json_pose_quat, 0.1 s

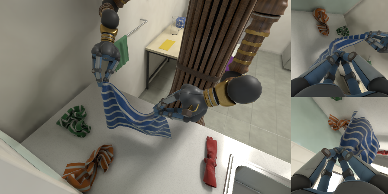R 667 -196 1251, 65 36 -68, -40 91 10, 0, tips 0 -11 182, 9 1 183, -2 7 182, -12 -5 182. L 631 85 1240, 34 -73 -59, 44 -44 79, 0, tips 0 8 181, 10 -1 184, -5 -10 183, -13 2 184. Camera 936 250 1701, -53 -40 -75, -61 79 0
{"right": {"position": [0.667, -0.196, 1.251], "rotation": [0.383, -0.170, 0.899, 0.126], "gripper": 0.000, "thumb": [0.000, -0.011, 0.182], "index": [0.009, 0.001, 0.183], "middle": [-0.002, 0.007, 0.182], "ring": [-0.012, -0.005, 0.182]}, "left": {"position": [0.631, 0.085, 1.240], "rotation": [0.448, 0.846, 0.283, 0.048], "gripper": 0.000, "thumb": [0.000, 0.008, 0.181], "index": [0.010, -0.001, 0.184], "middle": [-0.005, -0.010, 0.183], "ring": [-0.013, 0.002, 0.184]}}

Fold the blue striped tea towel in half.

{"right": {"position": [0.667, -0.199, 1.239], "rotation": [0.370, -0.171, 0.903, 0.134], "thumb": [0.000, 0.015, 0.165], "index": [-0.029, 0.000, 0.158], "middle": [0.000, -0.030, 0.158], "ring": [0.024, 0.000, 0.157]}, "left": {"position": [0.631, 0.084, 1.237], "rotation": [0.432, 0.855, 0.280, 0.068], "thumb": [0.000, -0.016, 0.165], "index": [-0.031, 0.000, 0.158], "middle": [0.000, 0.028, 0.157], "ring": [0.028, 0.000, 0.157]}}
